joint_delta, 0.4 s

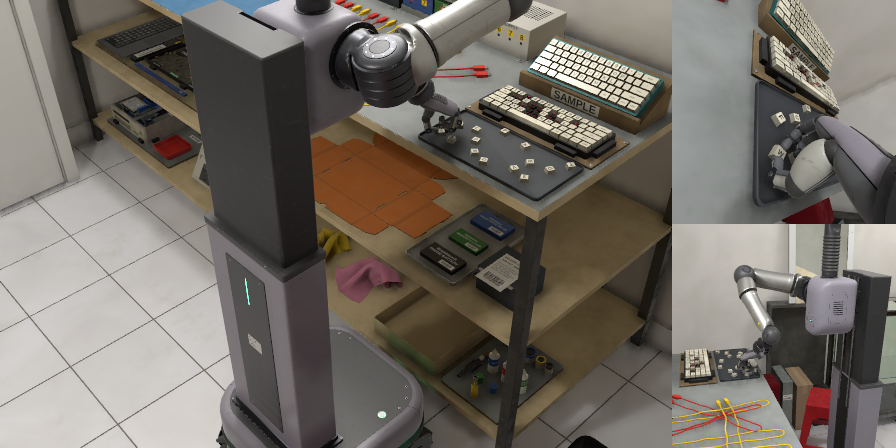R joints 106 11 47 126 -117 -83 160, 367 -32 6, 0 0 -100, 77 -64 0, 5, tips 15 26 91, 15 50 92, 6 37 54, -8 34 49. Torso joints 800. Base. Camera -784 -1043 976, 50 60 -62, 75 -66 -4

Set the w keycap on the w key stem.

R547536522519522502435495t500507497i501494497m500501498r500501499 B500500500
